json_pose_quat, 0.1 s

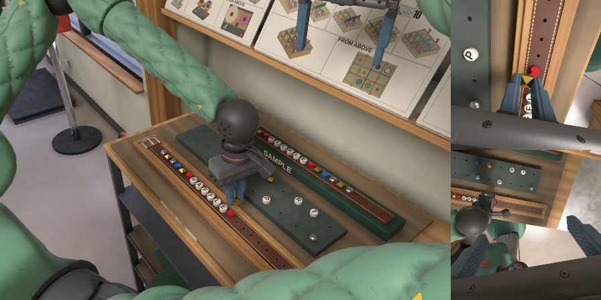R 509 -390 460, 0 0 -100, 0 -100 0, 110. L 490 -228 80, 0 0 -100, -87 49 0, 16. Camera -80 -501 683, 71 37 -59, 47 -88 1
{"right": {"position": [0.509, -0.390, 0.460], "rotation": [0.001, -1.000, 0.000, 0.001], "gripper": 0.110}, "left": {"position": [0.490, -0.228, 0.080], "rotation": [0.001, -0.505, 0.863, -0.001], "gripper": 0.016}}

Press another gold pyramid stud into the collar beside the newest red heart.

{"right": {"position": [0.509, -0.389, 0.460], "rotation": [0.000, -1.000, 0.000, 0.001]}, "left": {"position": [0.470, -0.243, 0.077], "rotation": [0.001, -0.535, 0.845, 0.000], "gripper": 0.000}}
